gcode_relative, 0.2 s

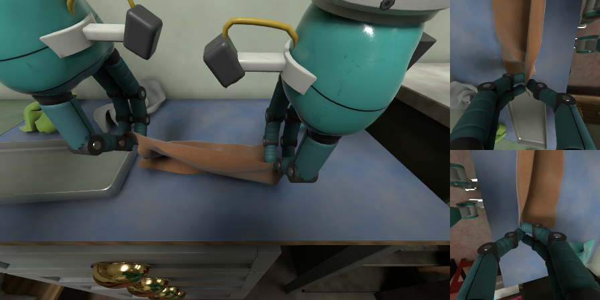R 333 -70 907, 24 0 -97, 97 1 24, 0, tips 0 -9 146, 12 2 147, -12 1 147. L 357 127 920, 21 0 -98, -97 11 -21, 0, tips 0 10 144, 12 -6 145, -12 -7 146. Base. Head 0 43. Camera 191 0 1049, 73 0 -68, 0 -100 0

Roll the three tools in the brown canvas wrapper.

T2 G91 G1 X-10.4 Y1.9 Z-9.9 A-0.9 B-1.1 C3.6 S0.0
